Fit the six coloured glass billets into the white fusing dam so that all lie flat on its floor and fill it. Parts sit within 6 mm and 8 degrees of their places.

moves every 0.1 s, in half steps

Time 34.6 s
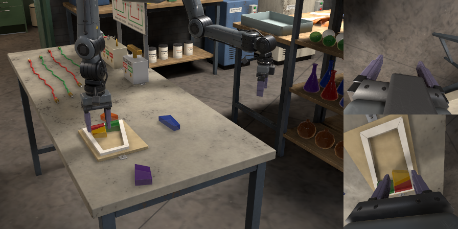C525 R438656555500600500407500462063e439510558 L602668666500600500464500407094e536608727

R537464456500506500500
R550470435500510500500
R563480417500512500500
R572488404500514500500
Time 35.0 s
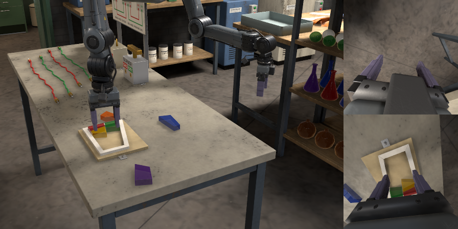C525 R448649542500600500405500468063e440506559 L602668666500600500464500407094e536608727

R577494400500514500500
R578498398500514500500
R578504398500514500500
R577510400500514500500
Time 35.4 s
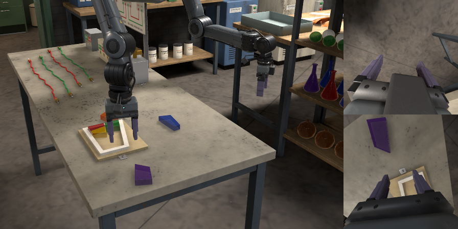C525 R465649519500600500402500479063e441518556 L602668666500600500464500407094e536608727

R566518412500514500500
R552524428498512501500
R536532452498508501500
R524536470501504502500
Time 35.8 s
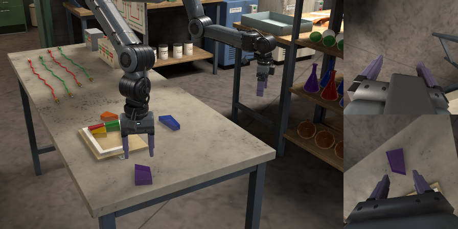C525 R477654503501600500401501488063e443543555 L602668666500600500464500407094e536608727

R514530483
R505520494
R498510499
hold
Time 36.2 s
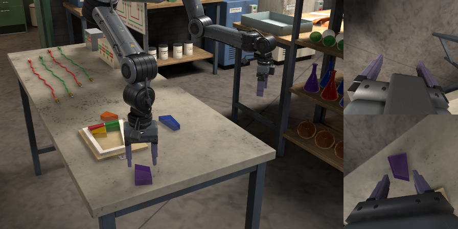C525 R479659501500600500401500488063e447552556 L602668666500600500464500407094e536608727

R502502499
hold
hold
hold
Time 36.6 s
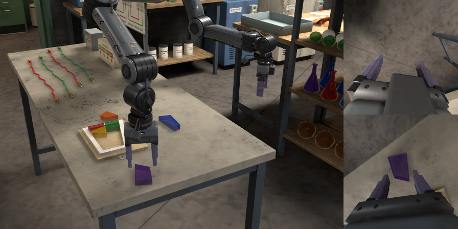C525 R479659501500600500401500488063e447552556 L602668666500600500464500407094e536608727

R500514500
R500528500
R501528502499498498500
R500518500
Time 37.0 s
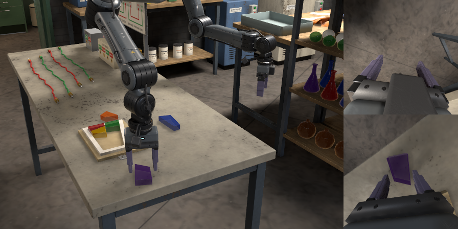C525 R479664501501600500401501487063e449555557 L602668666500600500464500407094e536608727

R498508499
hold
hold
R500500500500500500460
R500500500500500500460
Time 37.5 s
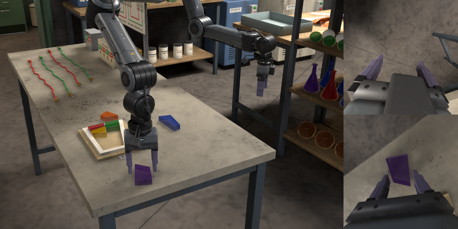C525 R479664501501600500401501487063e449556557 L602668666500600500464500407094e536608727

R500500500500500500460
R500500500500500500460
R500500500500500500490
R500500500500500500490
R500500500500500500490
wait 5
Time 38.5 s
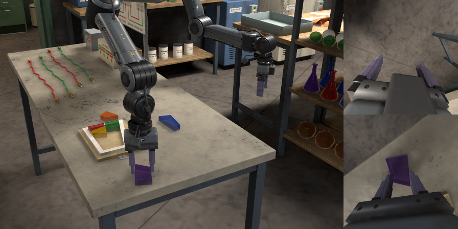C525 R479664501501600500401501487046e449556557 L602668666500600500464500407094e536608727

R500484500501500502500
R500468500501502502500
R496452501498512501500
R491444511500526500500
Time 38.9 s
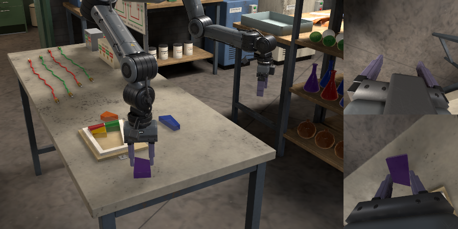C525 R478657502500600499400500494046e446551556 L602668666500600500464500407094e536608727

R485444525500544500500
R482452537500560500500
R478468546500574500500e491394497
R476480551502584499500
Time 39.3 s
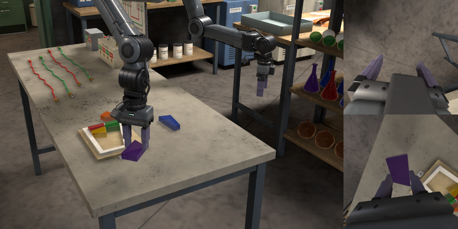C525 R474648510499600500409499541046e441529555 L602668666500600500464500407094e536608727

R472490554501592498500
R466496556500596500500
R467498558500598500500
R467498558500600500500
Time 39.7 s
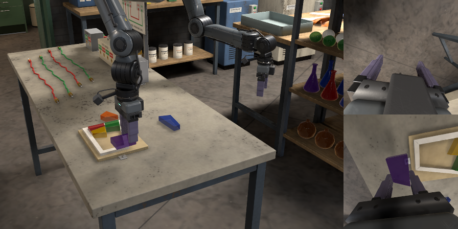C525 R467647523500600500460500592046e440517556 L602668666500600500464500407094e536607727

R467500558500600500500
R469500557500600500500
R469498557500600500500
R469498557500600500500
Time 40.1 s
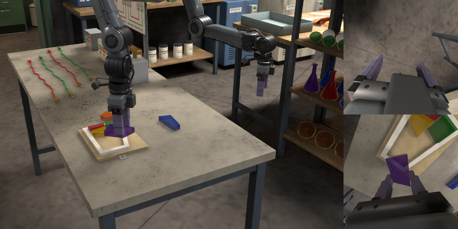C525 R460647536500600500534500594046e436510559 L602668666500600500464500407094e536607727

R470502559502600499500
R469504557502600499500
R470510553500590500500
R476514545500576500500
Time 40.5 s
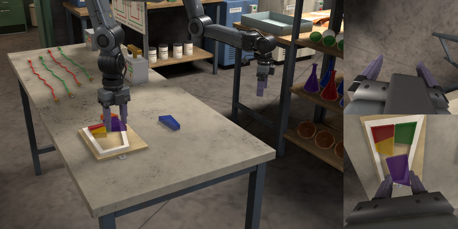C525 R453649548500600500587500549046e433508561 L602668666500600500464500407094e536607727

R482518532500556500500e488516501
R488522522500538500500
R493520512500522500500
R497514505
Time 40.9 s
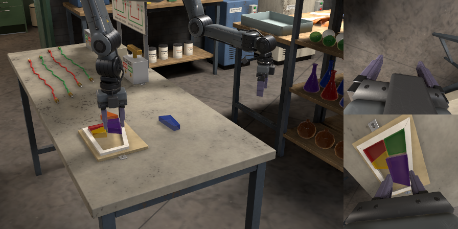C525 R451654552500600500597500525046e431511561 L602668666500600500464500407094e536607727

R500506500
R499502498
hold
hold
hold
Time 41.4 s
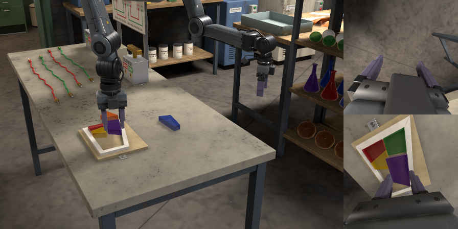C525 R451654552500600500597500526046e431512561 L602668666500600500464500407094e536607727

R500502500
R499508498
R499512498
R500514500
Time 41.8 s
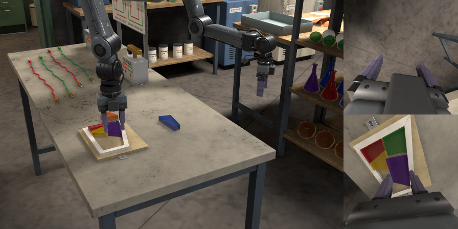C525 R451656552500600500597500526046e432513560 L602668666500600500464500407094e536607727

R500516500
R500518500
R501516502
R501512504
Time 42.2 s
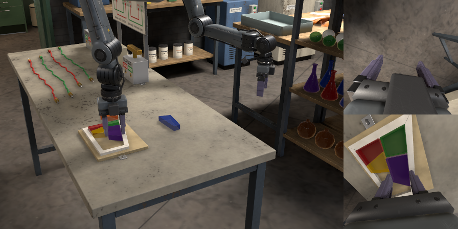C525 R451660552500600500597500526046e433517559 L602668666500600500464500407094e536607727

R501508502
R500506500
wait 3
R500502500500500500510
R500502500500500500507
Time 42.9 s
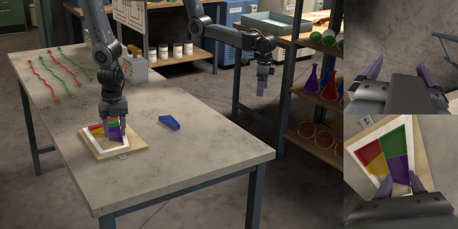C525 R451661553500600500597500526046e433518559 L602668666500600500464500407094e536607727

hold
hold
hold
hold
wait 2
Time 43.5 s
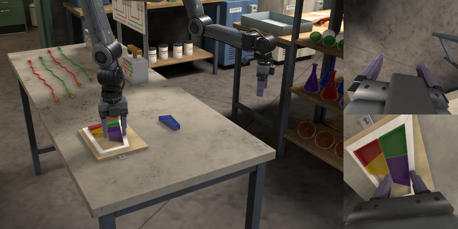C525 R451661553500600500597500526053e433519559 L602668666500600500464500407094e536607727

R500482500
R499466502500500500506
R495462512500494500500
R491468528500488500500
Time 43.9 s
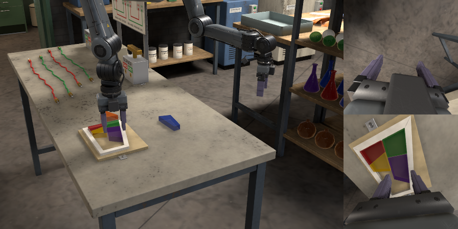C525 R451656554500600500596500527053e432513560 L602668665500600500464500407094e536607727

R485472548500482500500
R479476569500474500500
R470484588500466500500
R466492604500460500500
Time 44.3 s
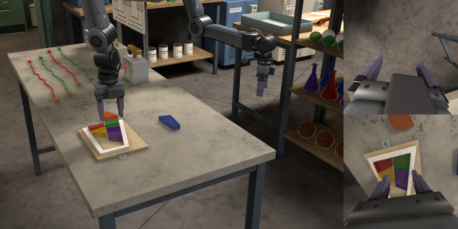C525 R446651568500600500589500545059e431507562 L602668666500600500464500407094e536607727

R466498610500456500500
R465506608502458499500
R470514595502464499500
R475520576500470500500
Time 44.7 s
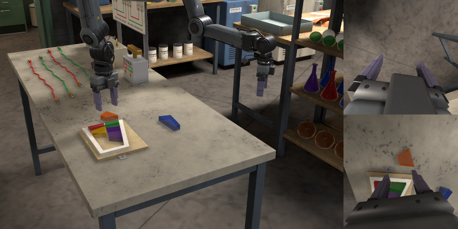C525 R439652591500600500571500570059e432512560 L602668666500600500464500407094e536607727

R483526555500478500500
R488530537500484500500
R493524519
R499516504
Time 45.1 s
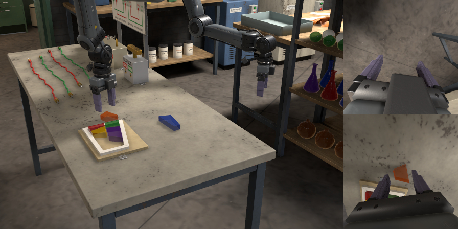C525 R436657600500600500562500579059e433522558 L602668666500600500464500407094e536607727

R499510498
R499506498
hold
hold
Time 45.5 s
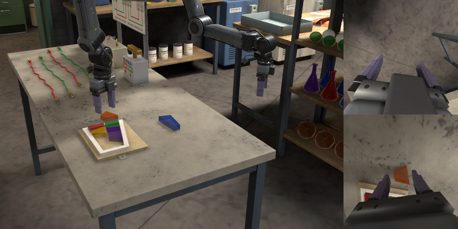C525 R436659600500600500562500579059e433524558 L602668666500600500464500407094e536607727

hold
R502514499
R502528499
R500528500
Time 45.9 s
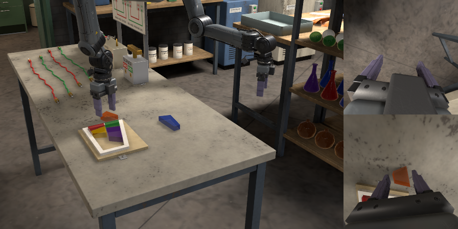C525 R436663600500600500562500579059e433527558 L602668666500600500464500407094e536607727

R499518498
R499508498
hold
hold
R500500500500500500460
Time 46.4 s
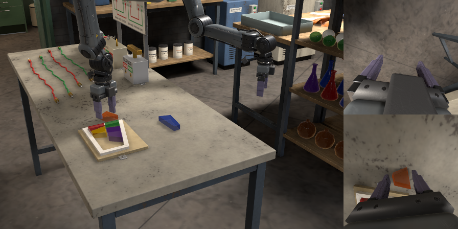C525 R436664599500600500562500578059e433529558 L602668666500600500464500407094e536607727

R500500500500500500460
R500500500500500500460
R500500500500500500460
R500500500500500500460
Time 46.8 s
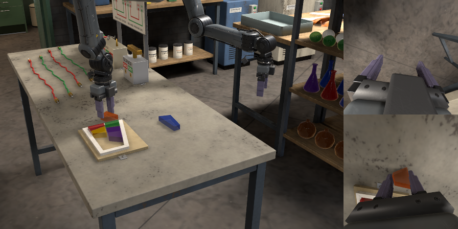C525 R436664599500600500562500578042e433529558 L602668666500600500464500407094e536607727

R500500500500500500490
R500500500500500500490
R500500500500500500490
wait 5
R500484500
R500468500501498502500
R501454489499488502500
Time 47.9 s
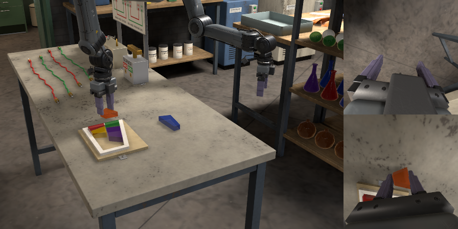C525 R436660599499600500560500580042e433526558 L602668666500600500464500407094e536607727

R506446479500476500500
R512446463500458500500
R516454449500442500500
R521468436500424500500e499438517
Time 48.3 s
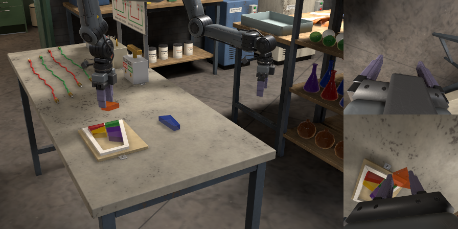C525 R439649590499600500528500596042e433510560 L602668666500600500464500407094e536607727

R522480427500412500500
R524490420500408500500
R524496418500406500500
R524500420500406500500
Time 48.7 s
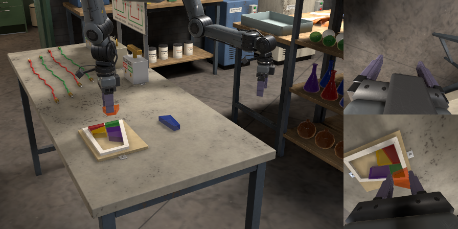C525 R444647573500600500458500591042e434503562 L602668666500600500464500407094e536608727

R525500422500406500500
R525498422500406500500
R524498420498406501500
R524502420498406501500
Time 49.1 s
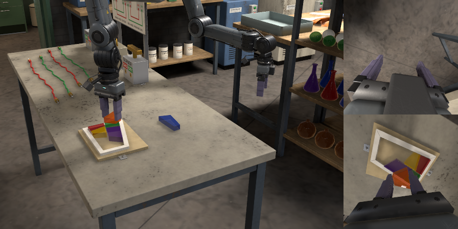C525 R450647555500600499409500541042e437503561 L602668666500600500464500407094e536608727

R523508424500408500500
R522512433500418500500
R518516442500432500500
R513522459498452501500
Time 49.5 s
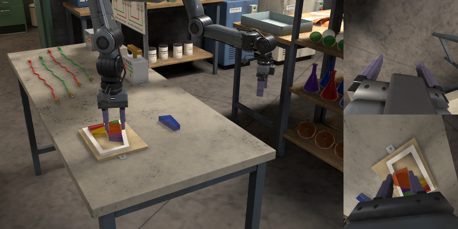C525 R454650541500600500401500485042e439507559 L602668666500600500464500407094e536608727

R509524474498468501500
R503520489500484500500
R501512496
R500506500
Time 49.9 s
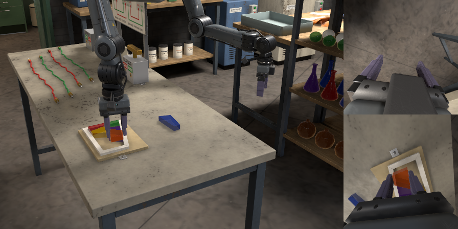C525 R455654539500600500403500474042e440512557 L602668666500600500464500407094e536608727

R500502500500500500500
hold
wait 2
R498500499
R497504497
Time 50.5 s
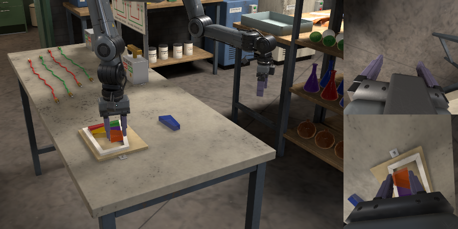C525 R455655539500600500403500474042e440513557 L602668666500600500464500407094e536608727

R498510499501498502500
R500514500
R500518500500500500500
R500518500
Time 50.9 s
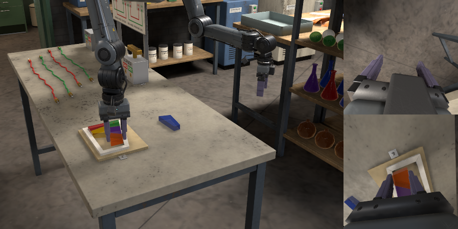C525 R454658539500600500404500474042e439516557 L602668666500600500464500407094e536608727

R501516502
R505514503
R502510501
R500506500
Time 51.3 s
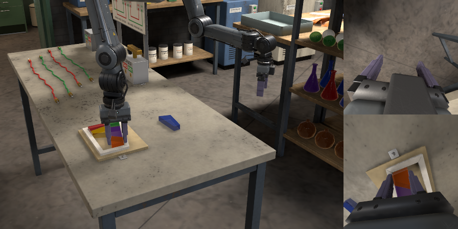C525 R455661539500600500404500474042e439519556 L602668666500600500464500407094e536608727

R499502498
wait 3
R500500500500500500510
R500500500500500500507
hold
hold
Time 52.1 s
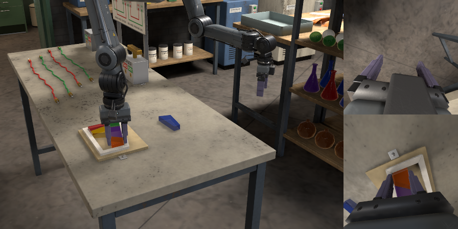C525 R455661539500600500404500474042e439519556 L602668666500600500464500407094e536608727

hold
hold
hold
hold
R500486500
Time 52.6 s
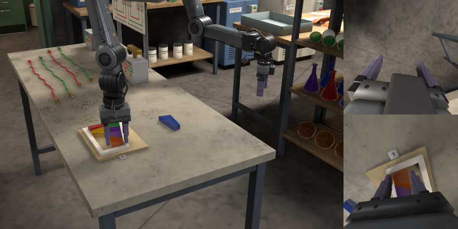C525 R455661539500600500404500474049e439519556 L602668666500600500464500407094e536608727

R502470501500500500504
R511464509500498500500
R521464521500496500500
R538468537500494500500
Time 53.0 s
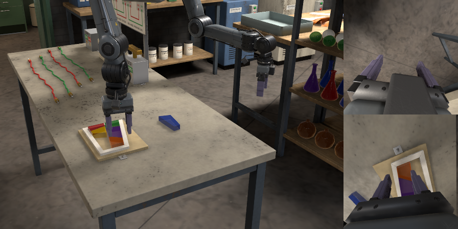C525 R458653542500600500404500472053e440512557 L602668666500600500464500407094e536608727

R553472551500494500500
R567480566500492500500
R579488577500488500500
R583496582500488500500
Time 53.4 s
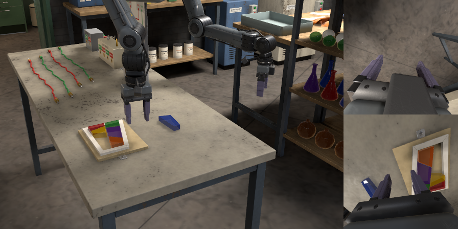C525 R474649557500600499406500465053e440511557 L602668666500600500464500407094e536608727

R585500581500488500500
R585504581502488499500
R582510580502488499500
R573518570500490500500
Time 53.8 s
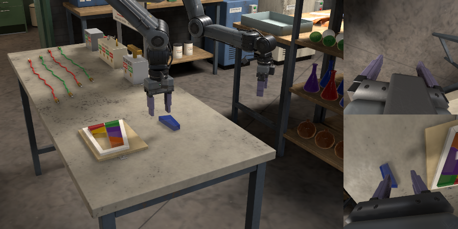C525 R492651575500600500410500456053e441526555 L602668666500600500464500407094e536608727

R561524557500492500500
R542530542500494500500
R527532527500496500500
R512526513
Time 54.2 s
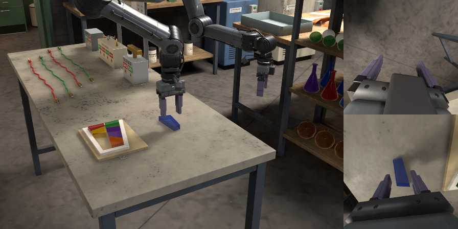C525 R500657583500600500412500453053e443546556 L602668666500600500464500407094e536608727

R504518505
R499510498
R500506500
R500502500
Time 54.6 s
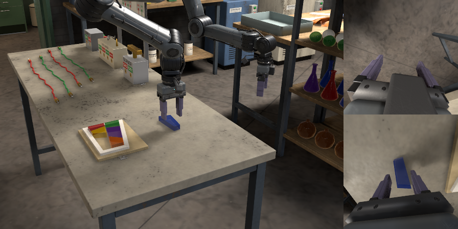C525 R501659583500600500412500453053e443549556 L602668666500600500464500407094e536608727

hold
hold
R498512501501498502500
R496522501
R498522501
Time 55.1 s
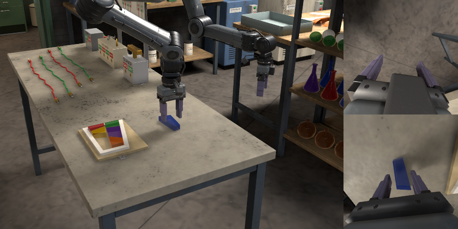C525 R500661583500600500412500452053e443551557 L602668666500600500464500407094e536608727

R498516501
R499508498
hold
hold
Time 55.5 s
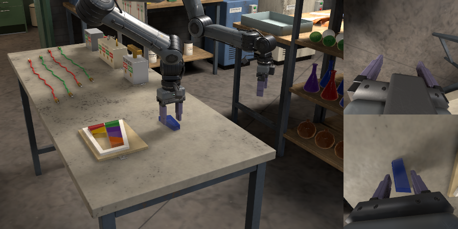C525 R500663583500600500412500452053e443553557 L602668666500600500464500407094e536608727

R500500500500500500460
R501500502500500500460
R500500500500500500460
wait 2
R500500500500500500460
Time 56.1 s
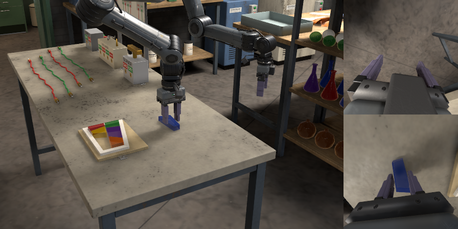C525 R500663583500600500412500452038e443553557 L602668666500600500464500407094e536608727

R500500500500500500490
R500500500500500500490
R500500500500500500490
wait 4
R500484500
R498468499499500498500
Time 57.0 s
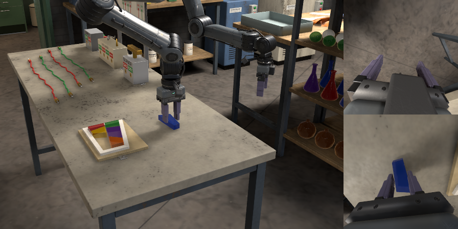C525 R500661583500600500412500452037e443552557 L602668666500600500464500407094e536608727

R489452491
R473442481500502500500
R454444464500504500500
R435452450500504500500
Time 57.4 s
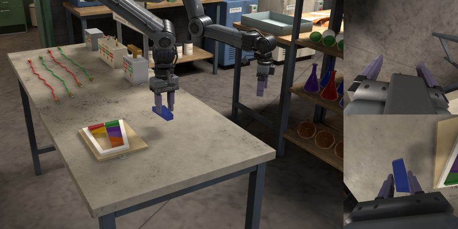C525 R492650577500600499411500454037e441534555 L602668666500600500464500407094e536608727

R415466438501504502500e492366509
R402478429500504500500
R398490422500506500500
R395496421500506500500
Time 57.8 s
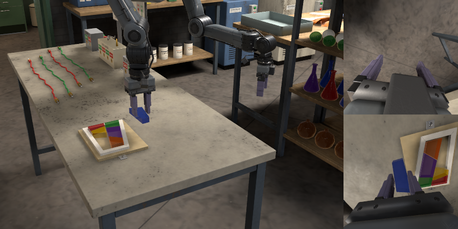C525 R471646561500600500410500457037e441509558 L602668666500600500464500407094e536607727

R396502422500506500500
R399506426500506500500
R410512435
R425516445498504501500
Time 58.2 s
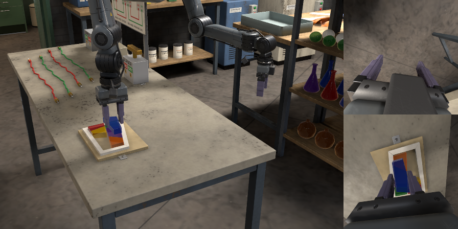C525 R450648546500600500408500461037e440504559 L602668666500600500464500407094e536607727

R447522462
R465524475
R482520489
R494512495500502500500
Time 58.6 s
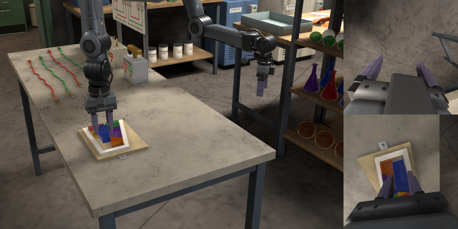C525 R444653541500600499408500462037e439509558 L602668666500600500464500407094e536607727

R499506498
hold
hold
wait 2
R500502500501498502500
